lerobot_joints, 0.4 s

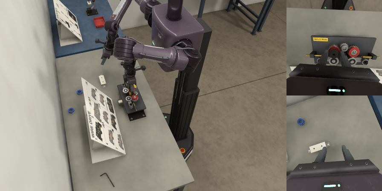R joints 92 87 -123 127 -44 -36 -50, 403 -354 120, 43 -11 -90, -25 -97 0, 51. L joints 109 -12 -128 112 -45 3 -155, 284 -51 107, -1 0 -100, 7 100 0, 38. Torso joints 889. Base. Camera 538 904 1224, -21 -60 -77, -94 34 0
{"right_j1.pos": 92.3, "right_j2.pos": 87.3, "right_j3.pos": -123.1, "right_j4.pos": 126.5, "right_j5.pos": -43.6, "right_j6.pos": -36.5, "right_j7.pos": -49.9, "right_grip.pos": 46, "left_j1.pos": 108.7, "left_j2.pos": -12.3, "left_j3.pos": -127.6, "left_j4.pos": 111.8, "left_j5.pos": -45.1, "left_j6.pos": 3.2, "left_j7.pos": -154.8, "left_grip.pos": 35, "t1.pos": 888.8, "forward.pos": 0.0, "left.pos": 0.0, "turn_left.pos": 0.0}

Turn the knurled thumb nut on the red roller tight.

{"right_j1.pos": 92.3, "right_j2.pos": 87.2, "right_j3.pos": -123.1, "right_j4.pos": 126.5, "right_j5.pos": -43.6, "right_j6.pos": -36.4, "right_j7.pos": -49.9, "right_grip.pos": 46, "left_j1.pos": 106.6, "left_j2.pos": -10.4, "left_j3.pos": -126.5, "left_j4.pos": 111.7, "left_j5.pos": -47.0, "left_j6.pos": 1.9, "left_j7.pos": -144.3, "left_grip.pos": 35, "t1.pos": 888.8, "forward.pos": 0.0, "left.pos": 0.0, "turn_left.pos": 0.0}
